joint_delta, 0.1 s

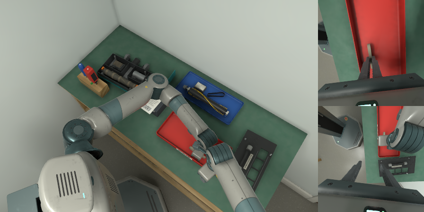R joints 114 21 -105 114 -72 76 -22, 504 -38 266, 0 0 -100, 94 34 0, 72. L joints 69 28 -85 105 71 -93 19, 541 104 27, -3 6 -100, 85 53 0, 9. Torso joints 748. Base. Camera 303 -175 1297, 10 43 -89, 93 -36 -7

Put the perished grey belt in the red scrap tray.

L500500500499501500500515 B500500500
